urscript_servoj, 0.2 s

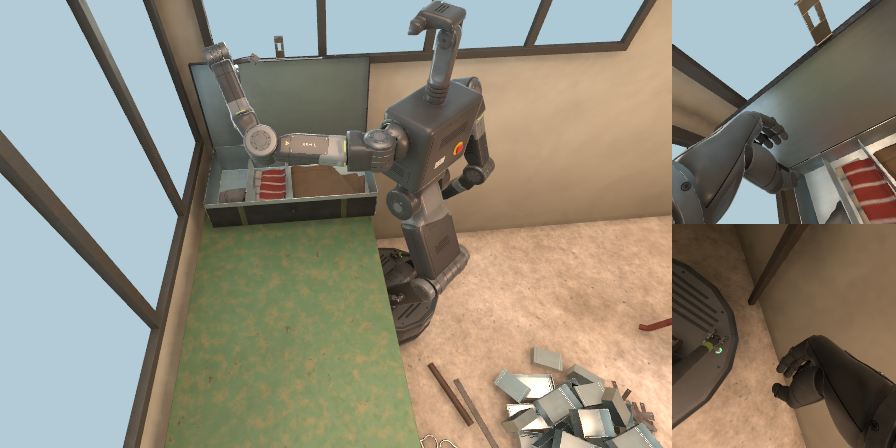R joints -27 9 -2 59 -3 -10 10, 67 -297 493, -27 -8 -96, 96 -4 -27, 16, tips 15 31 125, 21 62 126, 4 62 125, -13 62 122, -27 64 110. L joints 91 48 -59 68 90 -79 -16, 590 314 1253, 8 -6 -100, -82 57 -10, 51, tips 15 -14 124, 21 -80 125, 4 -80 125, -13 -81 122, -27 -83 109. Torso joints 393. Base. Camera -495 885 1933, 46 -45 -77, -70 -71 0
servoj([-0.4781, 0.1625, -0.0403, 1.0277, -0.0437, -0.1827, 0.1717]) # right
rq_move(213) # right
set_thumb([0.015, 0.031, 0.125]) # right
set_index([0.021, 0.062, 0.126]) # right
set_middle([0.004, 0.062, 0.125]) # right
set_ring([-0.013, 0.062, 0.122]) # right
set_little([-0.027, 0.064, 0.110]) # right
servoj([1.5951, 0.8379, -1.0248, 1.1892, 1.5726, -1.3846, -0.2710]) # left
rq_move(118) # left
set_thumb([0.015, -0.014, 0.124]) # left
set_index([0.021, -0.080, 0.125]) # left
set_middle([0.004, -0.080, 0.125]) # left
set_ring([-0.013, -0.081, 0.122]) # left
set_little([-0.027, -0.083, 0.109]) # left
set_torso([0.393])
set_base([0.000, 0.000, 0.0000])

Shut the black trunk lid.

servoj([-0.4719, 0.1614, -0.0405, 1.0151, -0.0444, -0.1763, 0.1714]) # right
set_thumb([0.015, 0.031, 0.124]) # right
set_index([0.021, 0.062, 0.125]) # right
set_middle([0.004, 0.063, 0.125]) # right
servoj([1.7035, 0.7571, -1.0366, 1.1199, 1.5779, -1.4376, -0.2471]) # left
rq_move(117) # left
set_thumb([0.015, -0.013, 0.124]) # left
set_index([0.021, -0.081, 0.125]) # left
set_torso([0.394])
set_base([0.000, 0.000, -0.0004])
